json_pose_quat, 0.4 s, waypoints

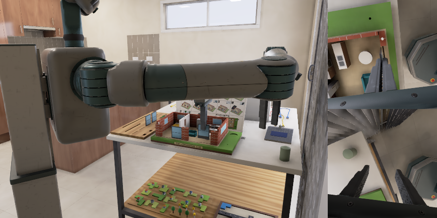R 704 -281 178, 0 0 -100, -100 -7 0, 66. L 630 27 91, 1 0 -100, -83 -56 0, 3. Base. Camera -97 -874 478, 47 85 -25, 87 -49 -2
{"right": {"position": [0.704, -0.281, 0.178], "rotation": [0.002, 0.730, -0.683, -0.001], "gripper": 0.066}, "left": {"position": [0.630, 0.027, 0.091], "rotation": [0.001, -0.882, 0.471, -0.003], "gripper": 0.003}, "base": [0.000, 0.000, 0.000]}

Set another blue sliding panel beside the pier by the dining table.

{"right": {"position": [0.704, -0.280, 0.178], "rotation": [0.003, 0.730, -0.683, 0.000]}, "left": {"position": [0.628, 0.022, 0.076], "rotation": [-0.027, -0.881, 0.470, -0.048], "gripper": 0.000}}
